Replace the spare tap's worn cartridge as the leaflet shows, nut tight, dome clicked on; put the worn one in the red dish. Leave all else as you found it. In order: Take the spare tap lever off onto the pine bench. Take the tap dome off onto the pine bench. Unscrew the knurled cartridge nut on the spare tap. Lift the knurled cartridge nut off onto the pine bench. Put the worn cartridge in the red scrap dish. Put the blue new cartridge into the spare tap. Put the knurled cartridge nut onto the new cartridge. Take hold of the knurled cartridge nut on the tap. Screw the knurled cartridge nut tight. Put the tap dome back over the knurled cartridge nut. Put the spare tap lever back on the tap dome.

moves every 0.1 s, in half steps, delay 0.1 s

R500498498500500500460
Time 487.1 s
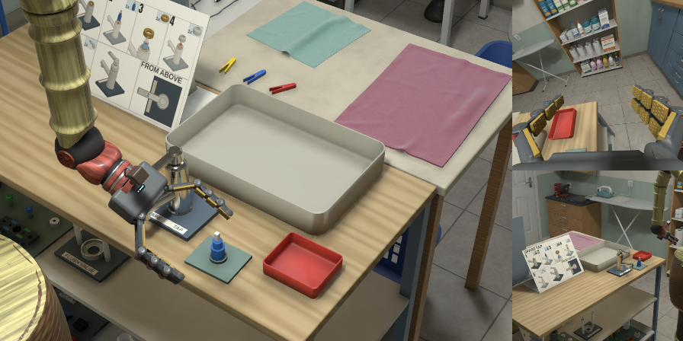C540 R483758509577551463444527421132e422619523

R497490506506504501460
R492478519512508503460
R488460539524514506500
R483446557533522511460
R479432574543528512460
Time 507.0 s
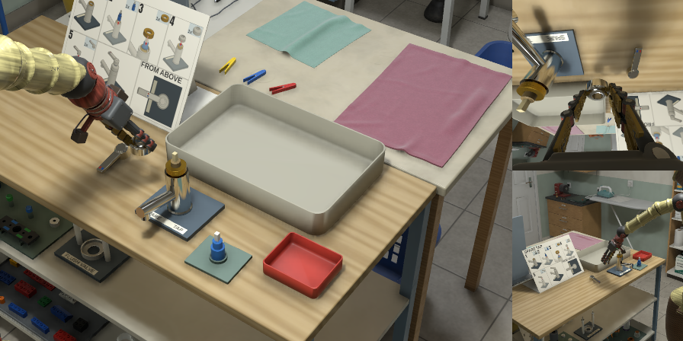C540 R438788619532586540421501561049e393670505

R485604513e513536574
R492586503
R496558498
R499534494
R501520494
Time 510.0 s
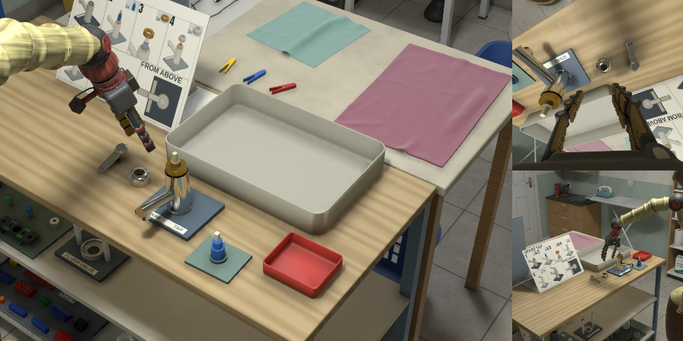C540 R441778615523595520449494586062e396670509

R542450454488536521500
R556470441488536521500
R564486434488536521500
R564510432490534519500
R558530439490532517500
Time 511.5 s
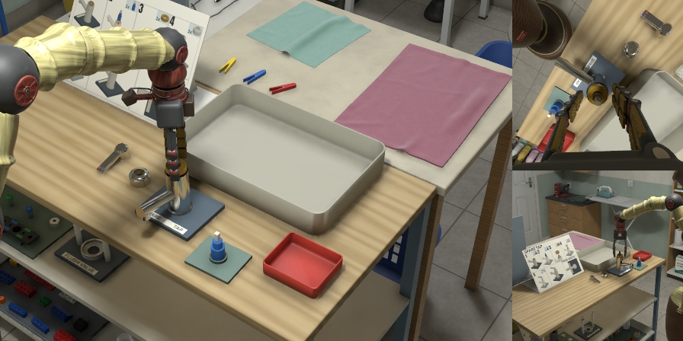C540 R461783596500600500496500600062e410674513

hold
hold
R500496496500500500460
R500496496500500500460
R500496498500500500460
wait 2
R500496496500500500460
R500496496500500500460
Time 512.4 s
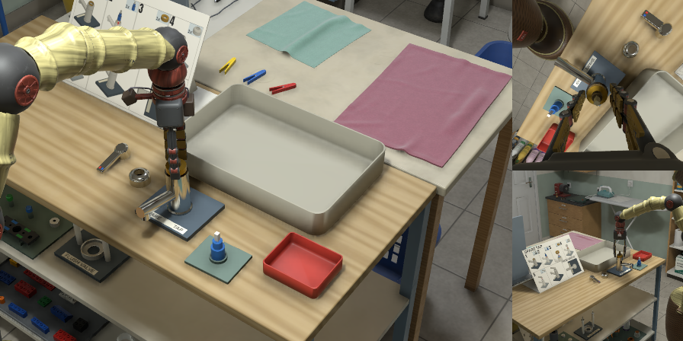C540 R461783596500600500496500600048e410674513

R500496498500500500460
R500496498502500500490
R500496498502500500490
R500496498500500498490
hold
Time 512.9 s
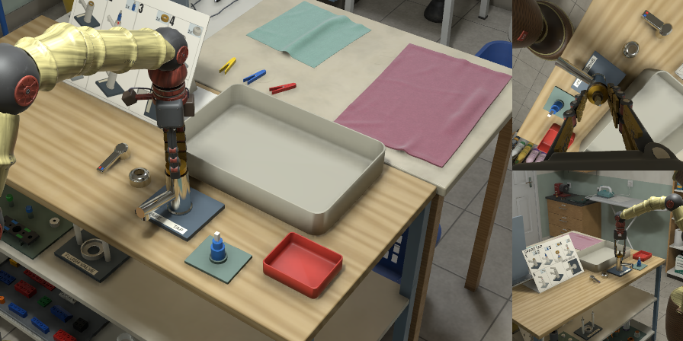C540 R461783596500600500496500600042e410674513

hold
hold
hold
R500496498500468500500
R500496498500436500500
R500496498500408500500
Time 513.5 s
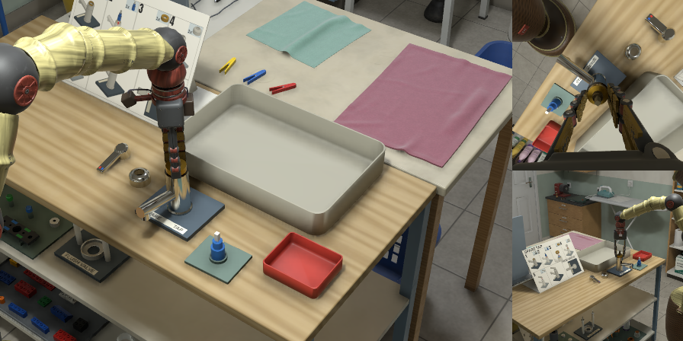C540 R461783596500600500476500597042e410674513

R500496500500394500500
R500496500500386502500
R500496500500384502500
R500496500502384500500
R500496500502384500500
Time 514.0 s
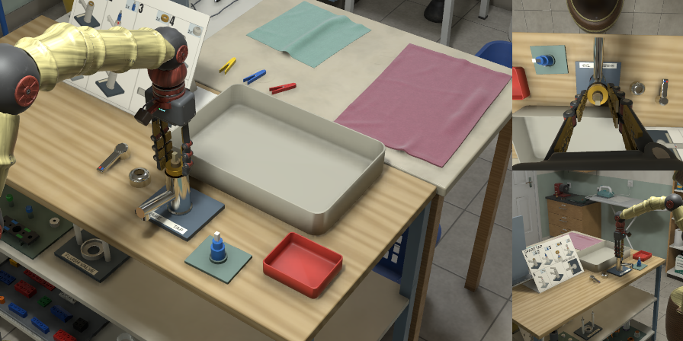C540 R461783596500600499411501545042e410674513

R498496500502384500500
R498496500502384502500
R498496500502384502500
R498496500500384502500
R498496500500384502500
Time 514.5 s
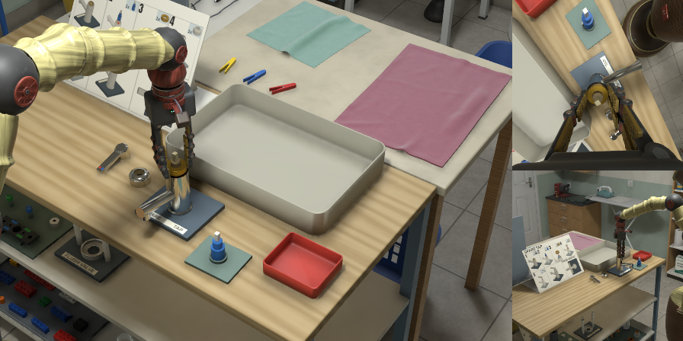C540 R461783596501600500414500449042e410674513

R498496500500386502500
R498496498500386502500
R498496498500384502500
R498496498500384502500
R498496498500386502500
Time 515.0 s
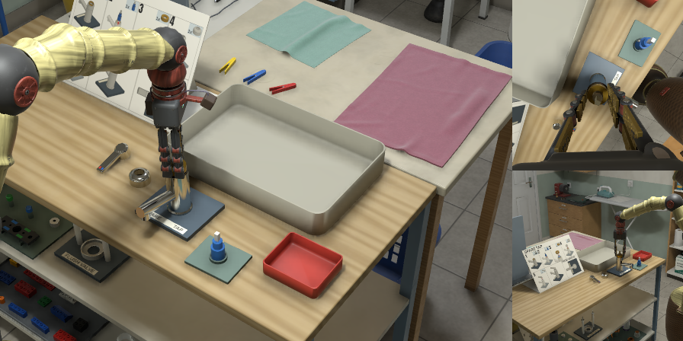C540 R461783596501600500497500400042e410674513

R498496498500398502500
R498496498500416500500
R498496498500448500500
hold
hold
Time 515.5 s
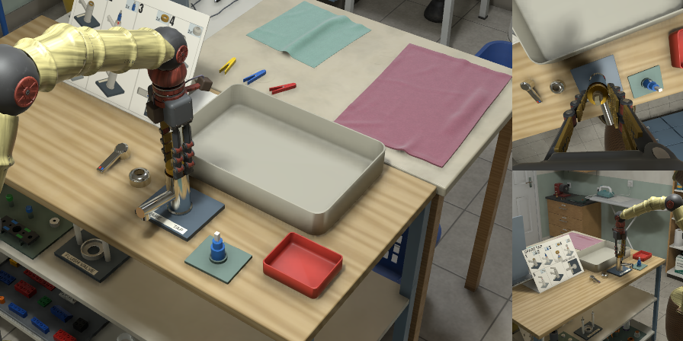C540 R461783596500600500562500421042e410674513

hold
R498496498500500500510
hold
hold
hold
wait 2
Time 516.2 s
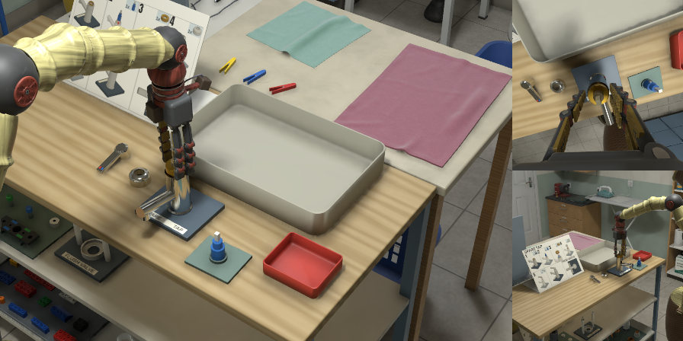C540 R461782596500600500562500421052e410674513

R500496496500518500500
R500496496500548500500
R500496496500580500500
R498496496500602500500
R498496498500614500500
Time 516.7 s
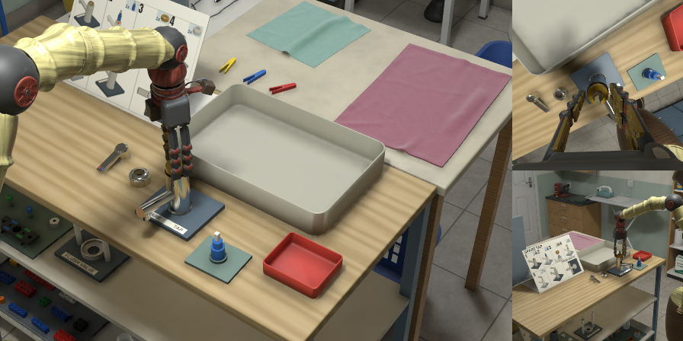C540 R461782596500600500536500407052e410674513

R500496498500618500500
R500498498500620500500
R500498496500620500500
R500496496500618498500
R500496498500618498500
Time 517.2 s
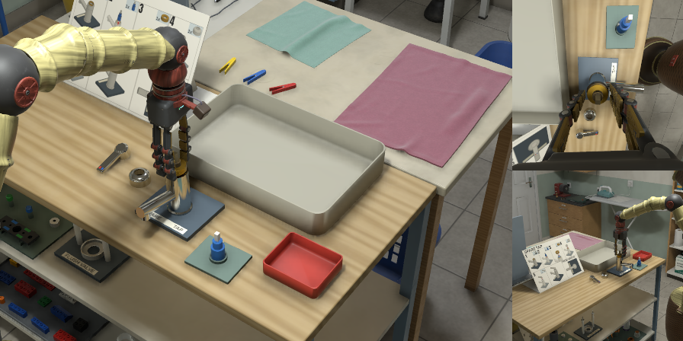C540 R461783596500600500431500428052e410674512

R498496498500618500500
R500496498500618500500
R500496496500618500500
R500496496500620500500
R498498496500620500500
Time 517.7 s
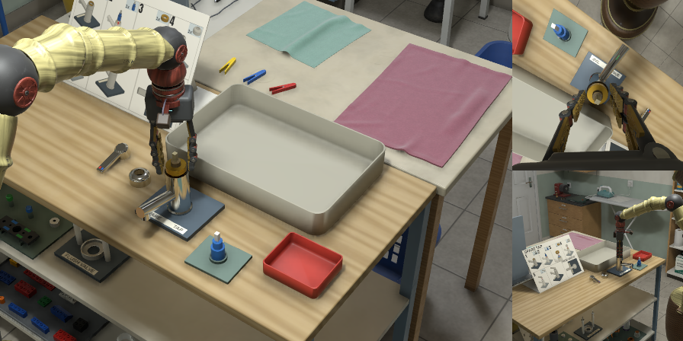C540 R461782596500600500402500522052e410674512

R500496498500618500500
R500496498500618500500
R500496498500618500500
R498498496500618500500
R498496496500618500500
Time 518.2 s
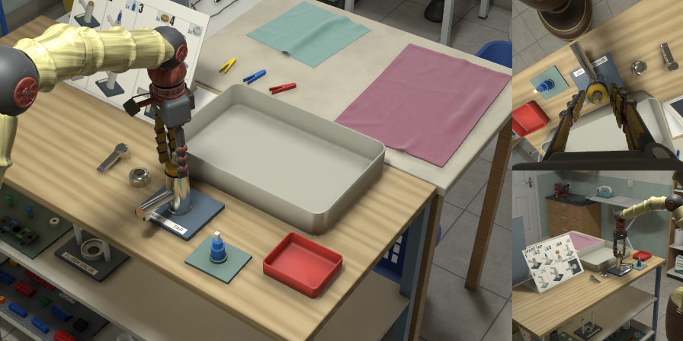C540 R461782596500600500460500592052e410675513

R500496496500620500500
R500496496500620500500
R500496498500618500500
R500496498500618498500
R500496498500618498500
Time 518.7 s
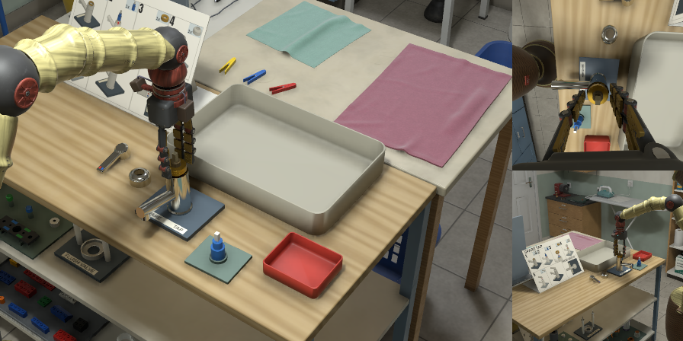C540 R461782596500600500567501574052e410675513

R498498496500620500500
R498496496502612500500
R500496496500598500500
R500496498500570500500
R500498498500534500500
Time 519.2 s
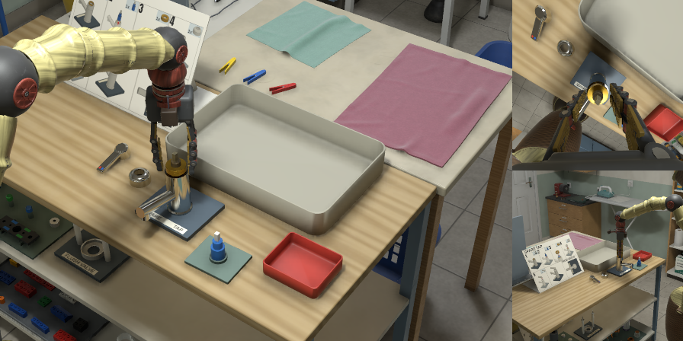C540 R461782596500600500600500496052e410675512

hold
hold
R498496496500500500460
R498498498500500500460
R500498498500500500460
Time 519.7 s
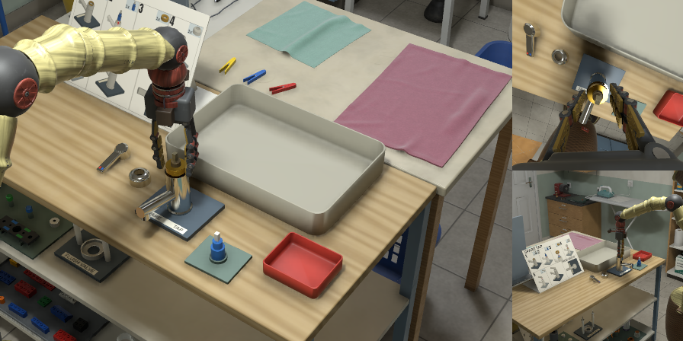C540 R461782596500600500598500480052e410675512

Re505494511
hold
R500496496500500500460
R498496496500500500490
R498496496500500500490
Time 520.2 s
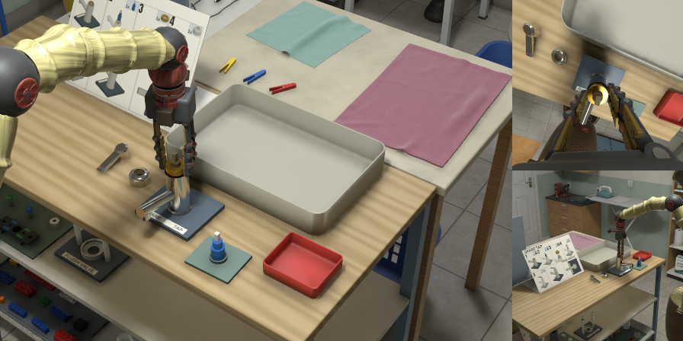C540 R461783596500600500598500480043e410675512

R498496496500500500490
Re505494509
R498496496500484500500
R498496496500454500500
R498496496502424500500
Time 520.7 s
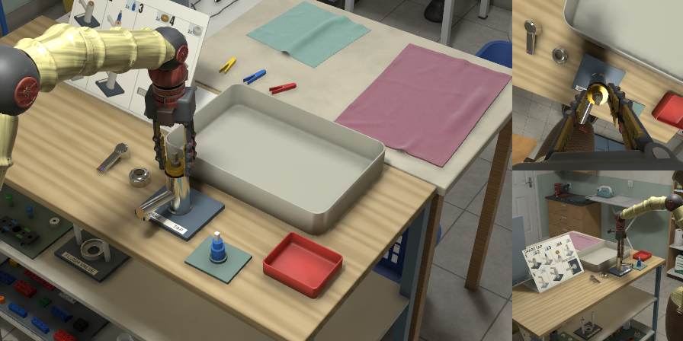C540 R461783596500600500600500493042e410675512

R498496496502402500500
R498496496500390500500
R498496498500386500500
R498496498500386500500
R498496496500388500500
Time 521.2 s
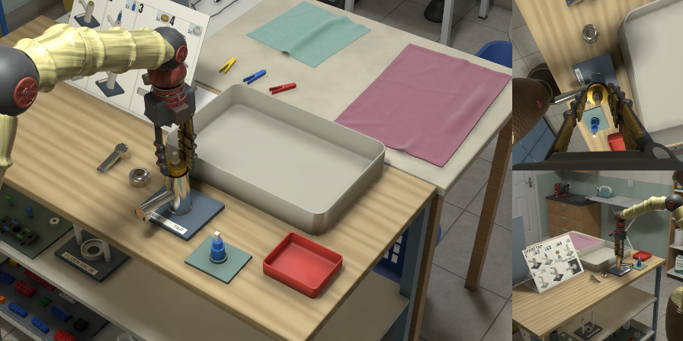C540 R461783596500600500573500569042e410675512

R500496496500388500500
R500496496500388500500
R500494498500388502500
R500494498500388502500
R498494498500386500500
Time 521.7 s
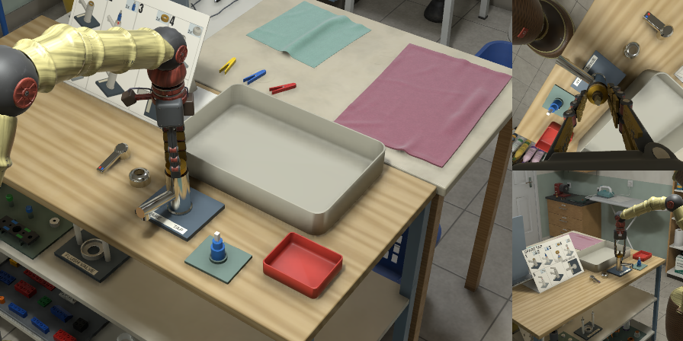C540 R461783596500600500483500599042e410675512

R498496498500386500500
R498496498500388500500
R500496498500388500500
R500494498500388500500
R500494498500388502500
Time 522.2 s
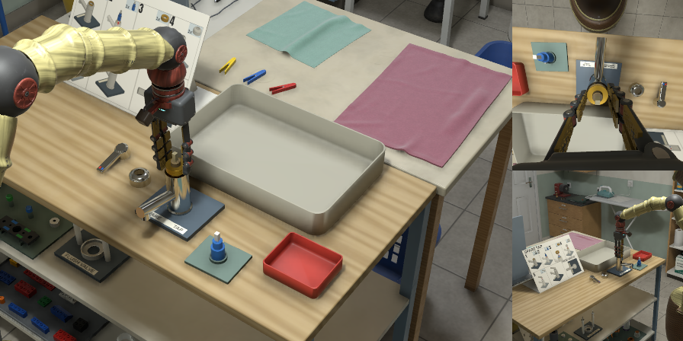C540 R461782596501600500409501540042e410675512

R500494498500388502500
R498494498502386502500
R498496498502388502500
R498496498502388502500
R498496498500388500500
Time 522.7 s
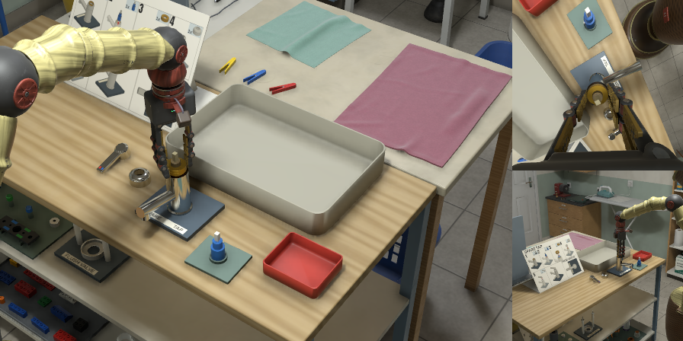C540 R461782596500600500415500447042e410675512

R498496498500388500500
R498496498500388500500
R498496498500388502500
R498496498500386502500
R498494498500386500500
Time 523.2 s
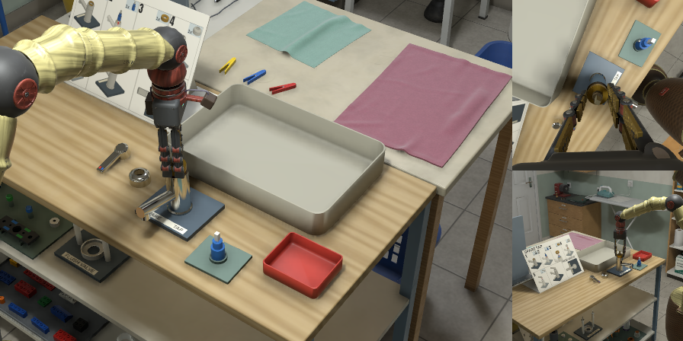C540 R461782596500600500498500400042e410675512

R498496498500410500500
R498496498500454500500
hold
hold
R498496498500470500500
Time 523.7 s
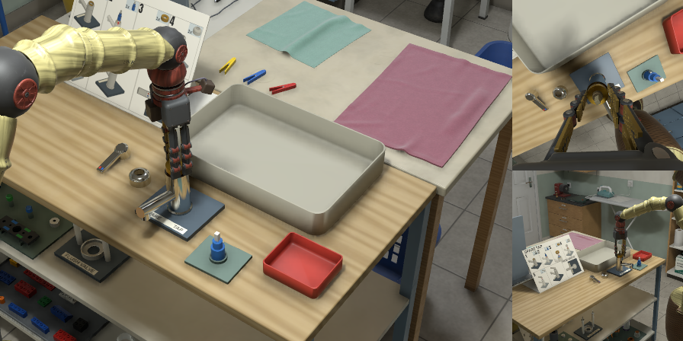C540 R461782596500600500547500411042e410675512

R498496498500444500500
R498496498500454502500
R498496498500480502500
hold
hold
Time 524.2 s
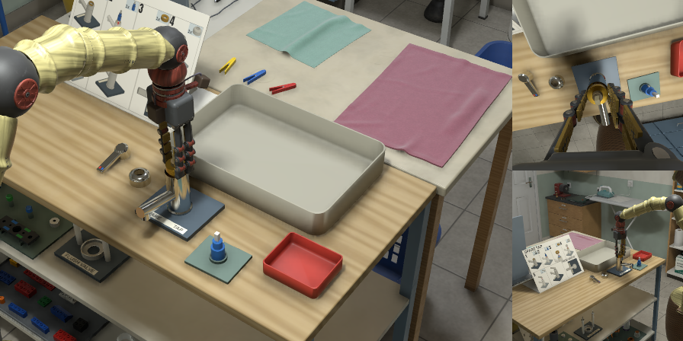C540 R461782596500600500569500428042e410675512

R498496496500502500510
hold
hold
hold
R500496498
hold
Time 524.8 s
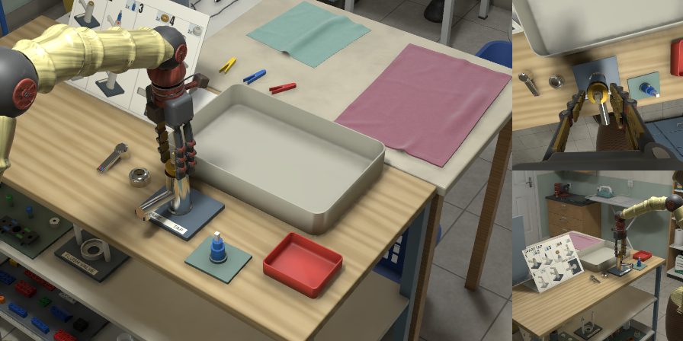C540 R461782596500600500569500428052e410675512

R500498498500506500500
R500498496500532500500
R500496496500564500500
R500496496500594500500
R500496498500610500500
